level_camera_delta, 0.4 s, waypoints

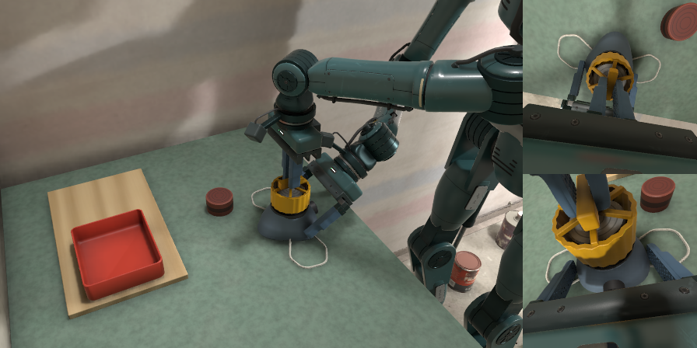R 70 622 684, -75 56 -35, -42 0 91, 107. L 56 533 677, 0 100 -1, -44 1 90, 11. Base. Camera 649, 0 61 79, 100 0 0

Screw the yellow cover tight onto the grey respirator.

R500502500500500499488 L500500501501601499489 B501500500
